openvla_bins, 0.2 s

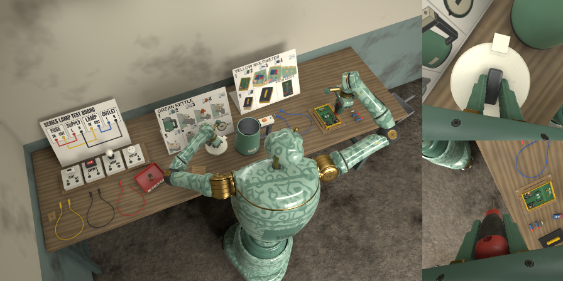R 620 -155 1762, 3 52 85, -14 -84 52, 32. L 30 16 2044, 25 31 92, 70 60 -39, 19. Base. Camera 1862, -3 -52 -85

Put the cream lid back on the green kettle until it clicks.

128 128 128 128 128 128 0 127 106 92 127 136 141 0 128 128 128
